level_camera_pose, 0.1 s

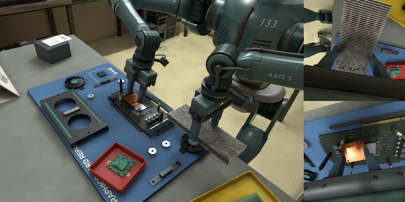R -36 492 639, -18 98 -1, 67 12 -74, 46. L 165 438 430, 0 100 0, -76 0 -65, 75. Base. Camera 544, 3 63 78, 100 -5 0
R491623410482598499567512426046 L541609357500600500424500435075 B500500500

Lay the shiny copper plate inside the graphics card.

R491624410481598499567512426046 L541609358500600500424500435066
